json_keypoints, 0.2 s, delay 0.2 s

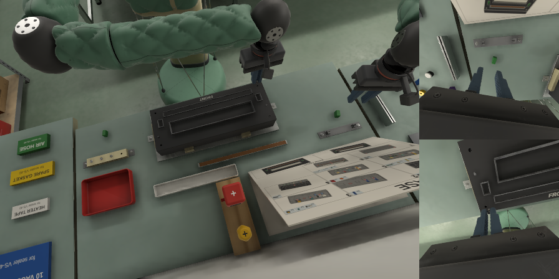R 571 349 107, 0 -1 -100, 24 -97 1, 8. L 660 638 103, 0 0 -100, -8 -100 0, 28. Camera 975 241 665, -34 -7 -94, 1 100 -8
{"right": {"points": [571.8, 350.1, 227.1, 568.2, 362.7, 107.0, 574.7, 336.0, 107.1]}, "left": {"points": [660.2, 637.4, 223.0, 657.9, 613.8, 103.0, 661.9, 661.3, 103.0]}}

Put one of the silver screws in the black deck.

{"right": {"points": [568.6, 357.4, 217.4, 566.0, 367.3, 97.4, 570.8, 347.4, 97.4]}, "left": {"points": [660.5, 636.5, 223.5, 658.2, 612.9, 103.5, 662.2, 660.4, 103.5]}}
